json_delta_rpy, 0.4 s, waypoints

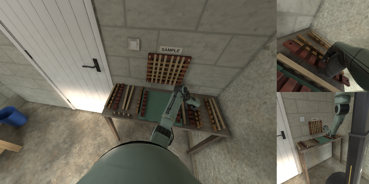R 595 -425 45, -1 -10 -99, -15 -98 10, 13, tips 19 33 149, 21 77 150, 8 53 80, -14 49 72. Base. Head 1 49. Camera 108 1 796, 65 1 -76, 2 -100 0

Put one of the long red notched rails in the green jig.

{"arm": {"position": {"x": 23.9, "y": 31.1, "z": 41.8}, "rotation": {"roll": 0.0, "pitch": -0.1, "yaw": 12.2}, "grip": 0.00, "thumb": {"thumb_x": 1.1, "thumb_y": 14.5, "thumb_z": -3.8}, "index": {"index_x": 1.8, "index_y": -14.9, "index_z": -4.0}, "middle": {"middle_x": 0.0, "middle_y": 0.0, "middle_z": -4.1}, "ring": {"ring_x": 0.0, "ring_y": 1.6, "ring_z": -4.0}}, "head": {"pan": 0.0, "tilt": 0.2}}
